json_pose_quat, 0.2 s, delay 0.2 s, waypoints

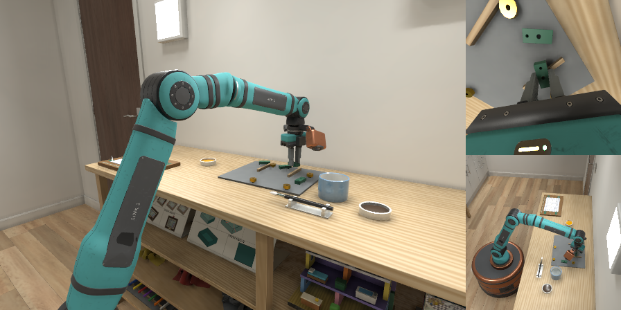R 867 71 892, 0 0 -100, 98 -18 0, 21. Base. Camera 36 -621 1180, 58 78 -23, 80 -60 -2
{"arm": {"position": [0.867, 0.071, 0.892], "rotation": [0.000, 0.769, 0.639, 0.001], "gripper": 0.021}, "base": [0.000, 0.000, 0.000]}

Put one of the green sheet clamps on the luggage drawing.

{"arm": {"position": [0.817, 0.118, 0.899], "rotation": [0.001, 0.644, 0.765, -0.001], "gripper": 0.000}}
